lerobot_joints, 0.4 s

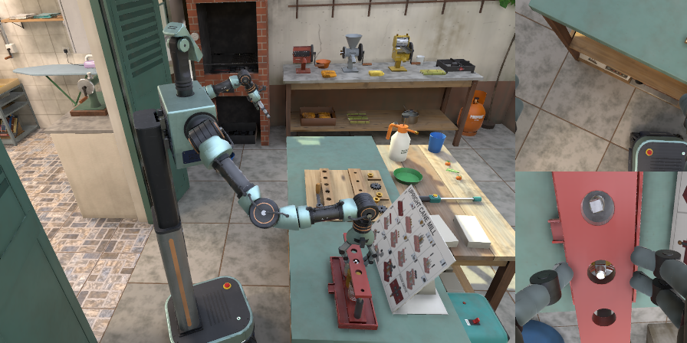R joints 24 47 67 42 -98 7, 488 -587 168, -1 0 -100, 91 -41 0, 45, tips 0 -31 145, 12 31 146, -12 31 146. L joints 13 63 102 -119 83 -79, 544 487 310, 44 0 -90, 0 -100 0, 126, tips 0 75 145, 12 -74 147, -12 -74 147. Torso joints 880. Base. Camera -101 -1307 1100, 27 80 -53, 94 -34 -4
{"right_j1.pos": 24.4, "right_j2.pos": 47.3, "right_j3.pos": 66.8, "right_j4.pos": 42.2, "right_j5.pos": -97.8, "right_j6.pos": 7.0, "right_grip.pos": 36, "right_thumb_x.pos": 0.0, "right_thumb_y.pos": -31.4, "right_thumb_z.pos": 144.8, "right_index_x.pos": 11.5, "right_index_y.pos": 31.0, "right_index_z.pos": 146.0, "right_middle_x.pos": -11.5, "right_middle_y.pos": 31.0, "right_middle_z.pos": 146.2, "left_j1.pos": 13.2, "left_j2.pos": 62.7, "left_j3.pos": 102.3, "left_j4.pos": -119.1, "left_j5.pos": 82.8, "left_j6.pos": -79.0, "left_grip.pos": 100, "left_thumb_x.pos": 0.0, "left_thumb_y.pos": 75.1, "left_thumb_z.pos": 145.4, "left_index_x.pos": 11.5, "left_index_y.pos": -74.1, "left_index_z.pos": 146.5, "left_middle_x.pos": -11.5, "left_middle_y.pos": -74.1, "left_middle_z.pos": 146.5, "t1.pos": 880.1, "forward.pos": 0.0, "left.pos": 0.0, "turn_left.pos": 0.0}

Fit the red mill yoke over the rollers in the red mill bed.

{"right_j1.pos": 24.0, "right_j2.pos": 47.1, "right_j3.pos": 67.2, "right_j4.pos": 42.0, "right_j5.pos": -97.4, "right_j6.pos": 7.2, "right_grip.pos": 24, "right_thumb_x.pos": 0.0, "right_thumb_y.pos": 2.1, "right_thumb_z.pos": 132.2, "right_index_x.pos": 11.5, "right_index_y.pos": 3.1, "right_index_z.pos": 137.0, "right_middle_x.pos": -11.5, "right_middle_y.pos": 3.1, "right_middle_z.pos": 137.1, "left_j1.pos": 13.0, "left_j2.pos": 62.9, "left_j3.pos": 102.1, "left_j4.pos": -118.9, "left_j5.pos": 82.5, "left_j6.pos": -79.1, "left_grip.pos": 100, "left_thumb_x.pos": 0.0, "left_thumb_y.pos": 75.1, "left_thumb_z.pos": 145.4, "left_index_x.pos": 11.5, "left_index_y.pos": -74.1, "left_index_z.pos": 146.5, "left_middle_x.pos": -11.5, "left_middle_y.pos": -74.1, "left_middle_z.pos": 146.5, "t1.pos": 880.5, "forward.pos": -0.2, "left.pos": -0.2, "turn_left.pos": 0.0}
